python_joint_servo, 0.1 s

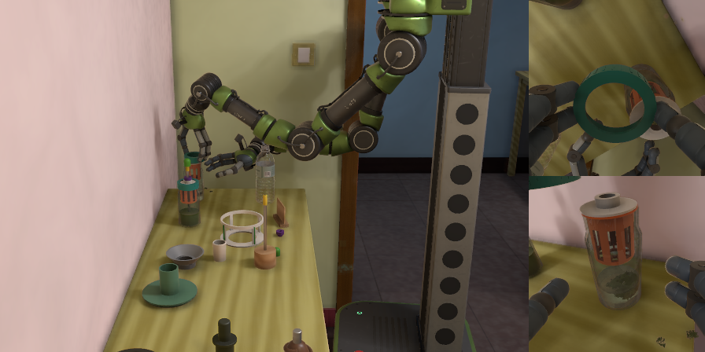R joints -3 8 85 78 -71 15, 658 -26 94, 82 52 -25, 53 -85 0, 79, tips 0 -49 145, 12 47 146, -12 48 146. L joints -11 37 82 15 -83 159, 702 72 178, -1 0 -100, 82 -57 -1, 56, tips 0 36 145, 12 -37 147, -12 -37 146. Torso joints 537. Camera 205 2053 823, 13 -93 -33, -99 -14 0
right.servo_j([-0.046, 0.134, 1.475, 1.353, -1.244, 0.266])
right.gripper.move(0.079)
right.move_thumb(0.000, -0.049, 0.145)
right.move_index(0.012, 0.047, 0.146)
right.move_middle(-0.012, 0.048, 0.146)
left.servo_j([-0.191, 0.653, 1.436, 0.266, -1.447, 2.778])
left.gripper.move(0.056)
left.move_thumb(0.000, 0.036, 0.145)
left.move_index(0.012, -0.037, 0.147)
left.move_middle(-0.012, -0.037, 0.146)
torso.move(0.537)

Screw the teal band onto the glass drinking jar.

right.servo_j([-0.067, 0.154, 1.378, 1.407, -1.199, 0.160])
right.gripper.move(0.080)
right.move_index(0.012, 0.048, 0.146)
left.servo_j([-0.257, 0.727, 1.295, 0.263, -1.378, 2.769])
left.gripper.move(0.041)
left.move_thumb(0.000, 0.015, 0.140)
left.move_index(0.012, -0.017, 0.143)
left.move_middle(-0.012, -0.017, 0.142)
